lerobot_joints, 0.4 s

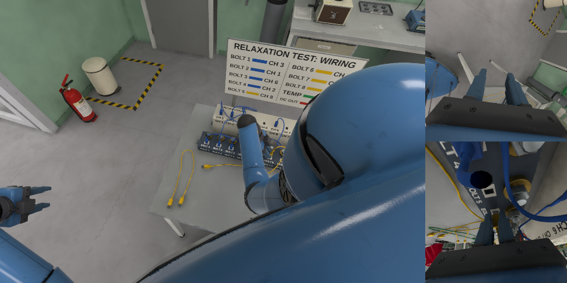R joints 34 9 79 -33 -98 105, 320 -525 919, -44 -35 -83, 62 -78 0, 15. L joints 17 14 112 26 -106 -134, 555 265 1124, 40 -32 -86, 67 -54 51, 40. Torso joints 838. Base. Head -36 57. Camera 86 -40 1751, 44 -32 -84, -58 -81 0
{"right_j1.pos": 34.3, "right_j2.pos": 9.2, "right_j3.pos": 79.0, "right_j4.pos": -33.0, "right_j5.pos": -98.1, "right_j6.pos": 105.2, "right_grip.pos": 16, "left_j1.pos": 17.2, "left_j2.pos": 14.4, "left_j3.pos": 111.6, "left_j4.pos": 25.9, "left_j5.pos": -105.8, "left_j6.pos": -134.5, "left_grip.pos": 42, "t1.pos": 838.0, "forward.pos": 0.0, "left.pos": 0.0, "turn_left.pos": 0.0, "pan.pos": -35.7, "tilt.pos": 57.0}

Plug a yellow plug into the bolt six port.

{"right_j1.pos": 34.6, "right_j2.pos": 9.6, "right_j3.pos": 76.1, "right_j4.pos": -32.4, "right_j5.pos": -95.9, "right_j6.pos": 106.2, "right_grip.pos": 0, "left_j1.pos": 17.0, "left_j2.pos": 14.5, "left_j3.pos": 111.4, "left_j4.pos": 25.7, "left_j5.pos": -105.7, "left_j6.pos": -134.3, "left_grip.pos": 42, "t1.pos": 837.5, "forward.pos": 0.0, "left.pos": 0.1, "turn_left.pos": 0.0, "pan.pos": -35.6, "tilt.pos": 57.0}
